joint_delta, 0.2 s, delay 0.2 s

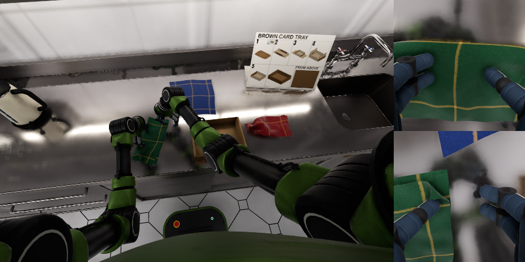R joints -24 33 55 29 -68 121, 618 64 26, -3 -10 -99, -22 -97 10, 46, tips 0 -32 145, 12 31 146, -12 31 147. L joints 1 3 96 16 -62 155, 552 200 22, 0 0 -100, 93 -37 0, 58, tips 0 38 146, 12 -37 147, -12 -37 147. Torso joints 760. Base. Camera 99 -8 847, 48 -7 -88, -15 -99 0

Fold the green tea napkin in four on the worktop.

R500500499500500500499t500499500i500500500m500500500 L501501486503512495501t500500500i500500500m500500500 B500500500
